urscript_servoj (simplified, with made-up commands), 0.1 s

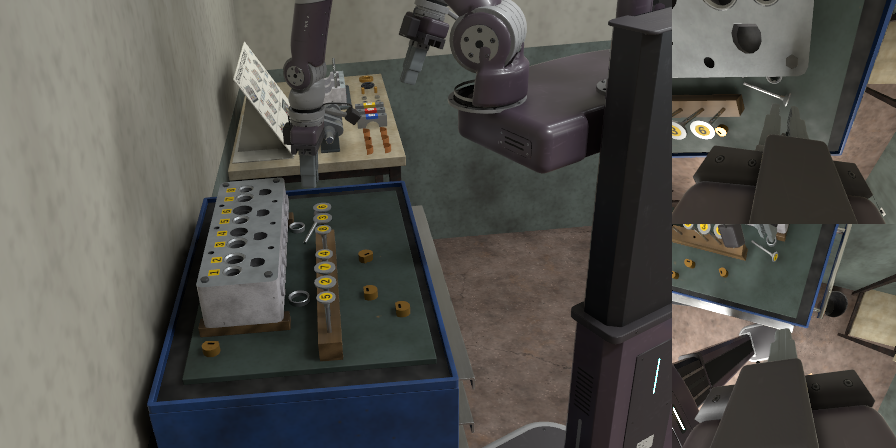R joints -43 24 13 105 40 26 -79, 344 160 272, 2 40 -92, 100 -4 0, 0. L joints 36 33 30 103 -3 11 19, 346 401 116, 4 4 -100, 79 -62 1, 14. Torso joints 955. Base. Camera -854 950 736, 78 -39 -48, -48 -87 -8
right: servoj([-0.7488, 0.4110, 0.2311, 1.8404, 0.6908, 0.4527, -1.3759])
right: rq_move(255)
left: servoj([0.6299, 0.5699, 0.5239, 1.8041, -0.0532, 0.1873, 0.3272])
left: rq_move(217)
set_torso([0.955])
set_base([0.000, 0.000, 0.0000])

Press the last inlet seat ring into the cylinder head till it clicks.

right: servoj([-0.7497, 0.4154, 0.2291, 1.8360, 0.6871, 0.4535, -1.3711])
left: servoj([0.6863, 0.5408, 0.4734, 1.7663, -0.0948, 0.2842, 0.4570])
left: rq_move(133)
set_base([0.000, 0.000, 0.0001])
